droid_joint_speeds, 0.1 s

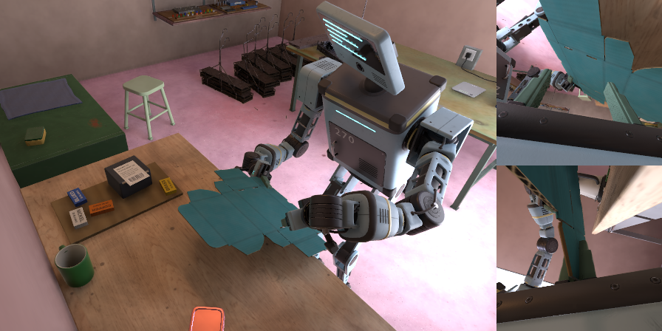R joints 21 11 -2 109 105 -60 -13, 451 -101 926, 37 91 18, 44 -1 -90, 3. L joints 107 24 -58 55 108 -109 108, 580 158 1074, -32 -53 -79, 92 -39 -11, 80. Torso joints 431. Base. Camera 1120 537 1772, -51 -58 -63, -78 63 5

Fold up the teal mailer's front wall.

[0.01, -0.12, 0.07, -0.02, 0.18, -0.19, -0.69, 1.00, -0.10, 0.21, 0.43, -0.17, 0.74, 0.00, 1.25, 0.28, 0.000, 0.000, 0.000, 0.00]
